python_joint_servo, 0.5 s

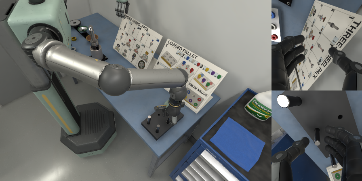R joints 99 47 -123 71 -66 14 24, 595 -431 887, 0 0 -100, -2 100 0, 30, tips 0 -25 145, 23 25 146, 0 23 146, -23 25 146. L joints 143 49 -133 113 -78 30 16, 475 310 1126, -1 -1 -100, 63 78 -1, 50, tips 0 34 145, 23 -33 146, 0 -33 146, -23 -33 147. Torso joints 764. Base. Camera 328 -810 1667, 13 61 -78, 98 -20 0
right.servo_j([1.722, 0.814, -2.153, 1.234, -1.153, 0.252, 0.421])
right.gripper.move(0.030)
right.move_thumb(0.000, -0.025, 0.145)
right.move_index(0.023, 0.025, 0.146)
right.move_middle(0.000, 0.023, 0.146)
right.move_ring(-0.023, 0.025, 0.146)
left.servo_j([2.494, 0.849, -2.317, 1.973, -1.360, 0.526, 0.273])
left.gripper.move(0.050)
left.move_thumb(0.000, 0.034, 0.145)
left.move_index(0.023, -0.033, 0.146)
left.move_middle(0.000, -0.033, 0.146)
left.move_ring(-0.023, -0.033, 0.147)
torso.move(0.764)
base.move(0.000, 0.000, 0.000)

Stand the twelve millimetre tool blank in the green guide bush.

right.servo_j([1.723, 0.816, -2.153, 1.237, -1.154, 0.251, 0.422])
right.gripper.move(0.003)
right.move_thumb(0.000, -0.013, 0.145)
right.move_middle(0.000, 0.006, 0.140)
left.gripper.move(0.049)
left.move_index(0.023, -0.032, 0.146)
left.move_middle(0.000, -0.034, 0.146)
left.move_ring(-0.023, -0.032, 0.147)
